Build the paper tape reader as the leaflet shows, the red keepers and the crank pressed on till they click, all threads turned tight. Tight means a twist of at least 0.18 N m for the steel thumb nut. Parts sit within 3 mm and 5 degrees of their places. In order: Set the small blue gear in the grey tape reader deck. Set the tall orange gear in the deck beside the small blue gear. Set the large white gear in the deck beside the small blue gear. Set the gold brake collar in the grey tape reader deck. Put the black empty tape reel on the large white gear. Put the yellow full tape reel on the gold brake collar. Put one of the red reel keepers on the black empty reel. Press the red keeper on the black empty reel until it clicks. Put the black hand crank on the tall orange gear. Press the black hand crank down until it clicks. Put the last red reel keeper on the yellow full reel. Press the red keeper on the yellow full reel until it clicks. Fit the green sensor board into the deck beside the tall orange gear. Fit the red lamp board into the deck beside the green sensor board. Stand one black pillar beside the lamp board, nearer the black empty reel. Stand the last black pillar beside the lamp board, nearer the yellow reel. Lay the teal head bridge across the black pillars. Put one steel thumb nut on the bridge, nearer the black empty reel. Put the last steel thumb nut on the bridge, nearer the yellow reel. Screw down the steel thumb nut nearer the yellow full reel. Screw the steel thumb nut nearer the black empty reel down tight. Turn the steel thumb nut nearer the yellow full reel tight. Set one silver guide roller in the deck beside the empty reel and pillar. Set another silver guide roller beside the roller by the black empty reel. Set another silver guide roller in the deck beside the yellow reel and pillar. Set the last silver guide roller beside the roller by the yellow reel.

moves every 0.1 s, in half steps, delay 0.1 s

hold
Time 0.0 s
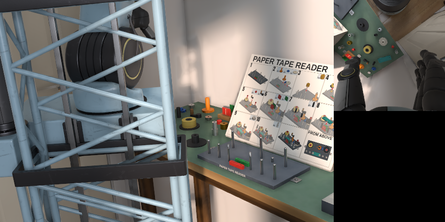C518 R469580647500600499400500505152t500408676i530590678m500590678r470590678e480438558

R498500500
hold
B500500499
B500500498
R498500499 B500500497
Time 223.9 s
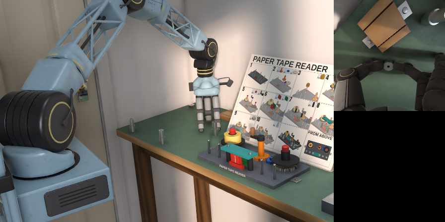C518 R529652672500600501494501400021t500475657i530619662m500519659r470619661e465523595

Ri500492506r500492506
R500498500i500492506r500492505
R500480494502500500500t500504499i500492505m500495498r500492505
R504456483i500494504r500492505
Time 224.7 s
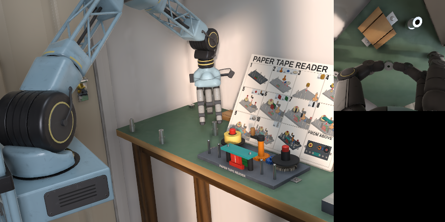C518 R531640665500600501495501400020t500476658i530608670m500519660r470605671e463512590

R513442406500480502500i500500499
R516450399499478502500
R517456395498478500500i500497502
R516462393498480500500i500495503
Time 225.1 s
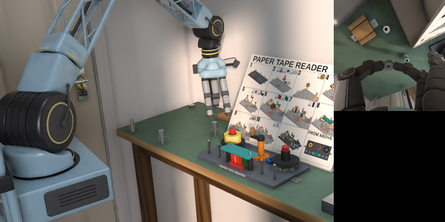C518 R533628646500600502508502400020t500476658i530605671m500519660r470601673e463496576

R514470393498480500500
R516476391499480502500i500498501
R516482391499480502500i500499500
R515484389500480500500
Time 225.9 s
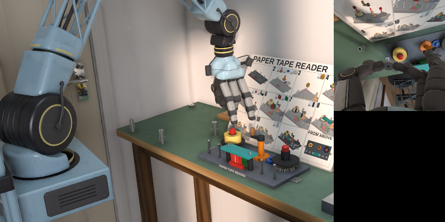C518 R540619601499600502537502407020t500476658i530601673m500519660r470601673e466476549

R515508389499478502500e520480441
R517514388499480502500
R518522390500482500500
R518526392500482500500
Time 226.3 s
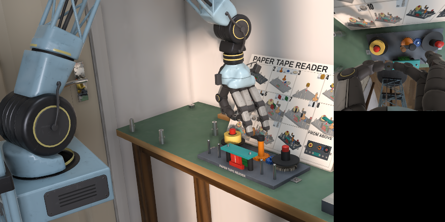C518 R543621579498600502550502414020t500476658i530601673m500519660r470601673e470472537

R518534399500488500500
R516542409
R511546431
R509540452498500500500
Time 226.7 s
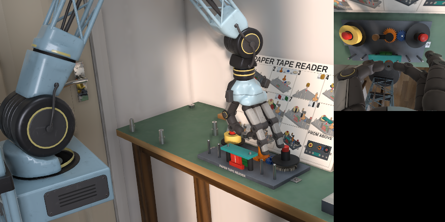C518 R547628558498600503558503419020t500476658i530601673m500519660r470601673e475472529

R505524478
R502508493
hold
hold
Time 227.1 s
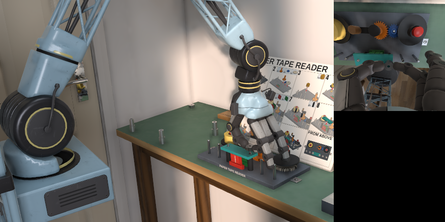C518 R548633552498600502558503419020t500476658i530601673m500519660r470601673e480474528

R500502502498500499500
R499506502
R499508502
R500510500498500500500
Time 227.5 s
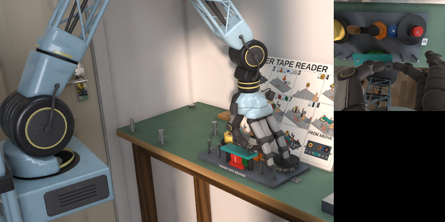C518 R548634552498600501558502419020t500476658i530601673m500519660r470601673e479474529

R500508500
R499508502
hold
hold
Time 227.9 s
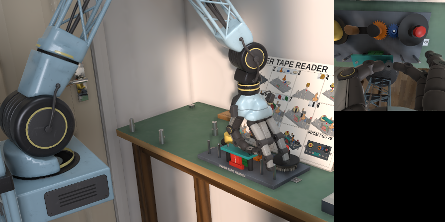C518 R548636552498600500558501418020t500476658i530601673m500519660r470601673e480475531

hold
R500502498500516500500
R500502498500532500500
R500502498500540500500
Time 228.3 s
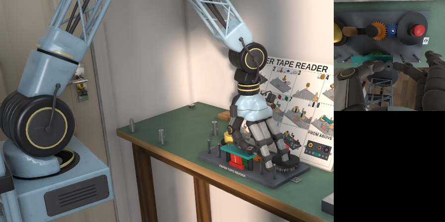C518 R548636552498600500552501415020t500476658i530601673m500519659r470601673e480475531

R498502499500542500500
R498502499500542500500
R500502500500542500500
R500502498500542500500
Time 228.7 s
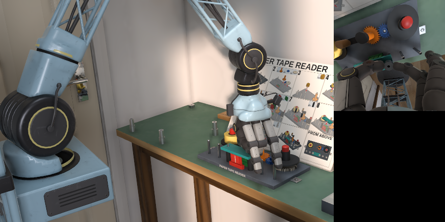C518 R548636552498600500526501403020t500476658i530601673m500519659r470601673e479476534

R500502498500542500500
R498502499500542500500
R500502498500542500500
R498502499500542500500
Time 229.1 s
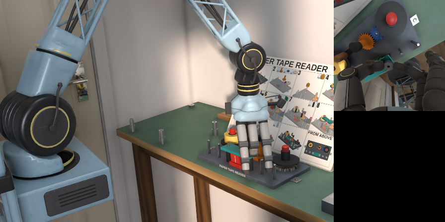C518 R548636552498600501497501400020t500476658i530601673m500518659r470601673e477476537

R500502498500538500500
R500502498500524500500
hold
hold
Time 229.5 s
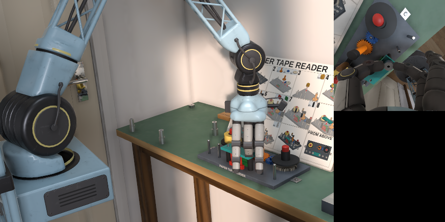C518 R548636552499600501476501403020t500476658i530601673m500518659r470601673e476477540

R500502498500502500500t500502500i500499500m500496499
Rt500501500i500499500m500499500
Rt500499500i500501500m500501500
Ri500501500
Rt500499500m500501500
Rt500499500m500501500
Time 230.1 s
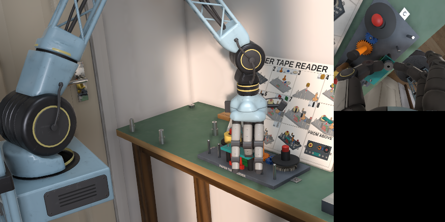C518 R548636552499600501475501403022t500474658i530601673m500519659r470601673e475477540

Rt500497500m500503500
Rt500492500i500508496m500508500r500508496
Ri500515490r500515491
Rt500496500i500516489m500506500r500516490
Rt500501500i500514490r500515489
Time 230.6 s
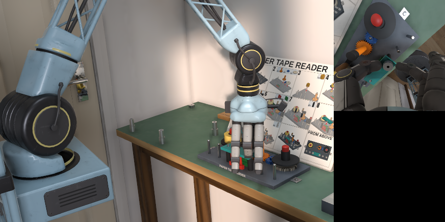C518 R548636552499600501475501403036t500468658i530611668m500526660r470610668e476477540

Rt500502500i500510492r500510492
Ri500506495r500507494
Ri500502498
Ri500505496r500502498
